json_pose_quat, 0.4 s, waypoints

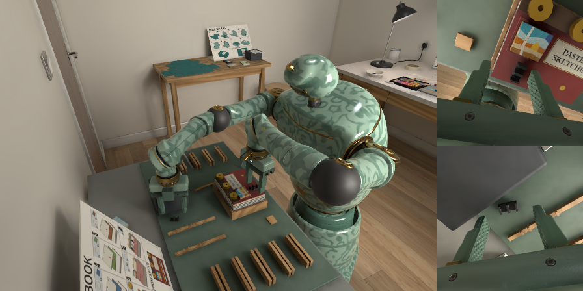R 690 -2 60, -1 1 -100, -92 38 1, 59. L 424 54 107, 0 0 -100, 17 -98 0, 50. Base. Camera 799 627 699, -33 -77 -54, -91 41 -2
{"right": {"position": [0.690, -0.002, 0.060], "rotation": [0.001, 0.555, -0.832, -0.005], "gripper": 0.059}, "left": {"position": [0.424, 0.054, 0.107], "rotation": [0.000, 0.996, 0.088, 0.001], "gripper": 0.050}, "base": [0.000, 0.000, 0.000]}

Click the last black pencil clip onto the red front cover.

{"right": {"position": [0.690, -0.002, 0.056], "rotation": [0.000, 0.555, -0.832, -0.005]}, "left": {"position": [0.448, 0.110, 0.113], "rotation": [0.002, 0.910, 0.414, 0.000]}, "base": [0.000, 0.000, 0.001]}
